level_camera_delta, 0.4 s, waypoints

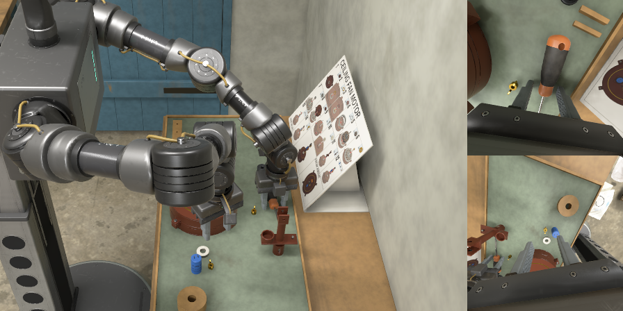R -1 1085 896, 0 100 0, -84 0 -54, 47. L 160 1264 1145, 0 100 -1, 98 0 19, 46. Base. Camera 1294, 2 69 73, 100 -4 0

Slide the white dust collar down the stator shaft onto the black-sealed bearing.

R467606572500525500500 L497432534495452498500 B500500500
